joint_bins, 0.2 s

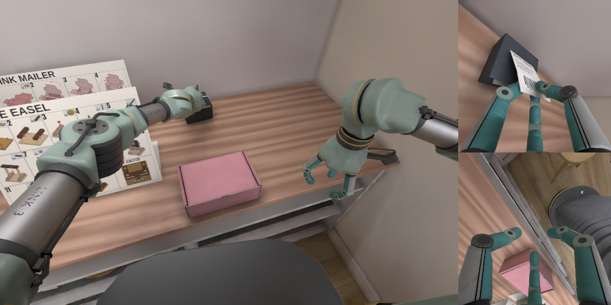R joints 63 61 -58 131 134 -132 -16, 365 -293 952, 0 0 -100, -64 77 0, 50, tips 0 -33 146, 28 17 147, -29 16 147. L joints 78 1 -105 36 47 -25 -111, 829 11 910, 83 -23 -50, 48 -14 87, 0, tips 0 10 146, 7 -4 146, -4 -1 147. Torso joints 374. Base. Head -8 49. Camera 103 -12 1406, 65 -9 -75, -14 -99 0

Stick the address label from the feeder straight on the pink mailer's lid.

128 128 128 128 128 128 128 90 128 128 128 128 128 128 128 128 128 133 124 124 117 156 133 103 0 128 128 128 128 128 128 128 128 128 128 128 128 128 128 128
